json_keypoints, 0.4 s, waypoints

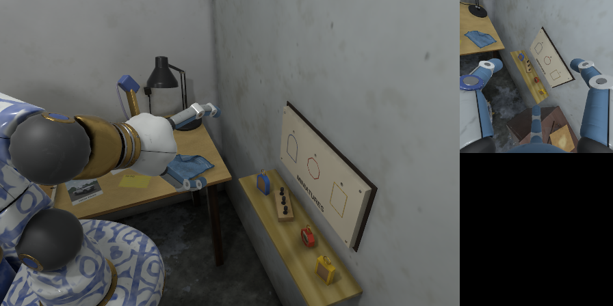R 334 57 487, 47 71 -52, 84 -54 3, 121, tips 0 -68 147, 59 34 147, -59 34 147. Base. Camera 395 -403 820, 1 79 -62, 100 -5 -4
{"arm": {"points": [277.0, -28.3, 549.4, 274.5, 94.8, 484.5, 393.0, 18.7, 488.6], "thumb": [0.0, -68.4, 147.0], "index": [59.3, 34.1, 147.1], "middle": [-59.3, 34.1, 147.1]}, "base": [0.0, 0.0, 0.000]}

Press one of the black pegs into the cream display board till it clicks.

{"arm": {"points": [312.1, 40.6, 489.2, 318.8, 140.6, 401.9, 418.1, 89.1, 425.3], "thumb": [0.0, -58.7, 147.0], "index": [44.7, 25.9, 147.1], "middle": [-44.7, 25.9, 147.0]}, "base": [-0.1, -0.2, 0.000]}
